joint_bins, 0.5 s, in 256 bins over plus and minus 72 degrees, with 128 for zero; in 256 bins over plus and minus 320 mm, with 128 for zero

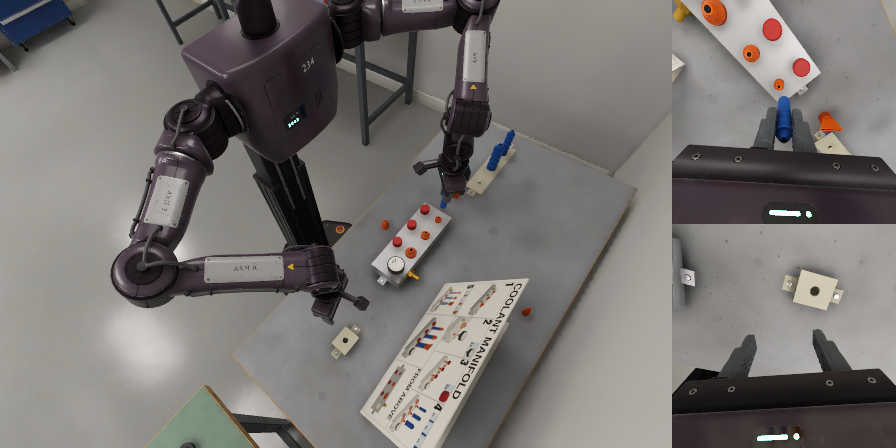R joints 85 57 -110 110 -67 -11 122, 405 -249 972, 0 0 -100, 34 -94 0, 68. L joints 91 45 -107 107 -74 -5 17, 442 187 1021, 1 1 -100, -71 70 0, 17. Torso joints 889. Base. Camera 670 -380 1848, -42 31 -85, 73 67 -12

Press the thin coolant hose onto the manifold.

128 128 128 128 128 128 128 157 127 125 129 127 128 127 131 17 128 128 128 128
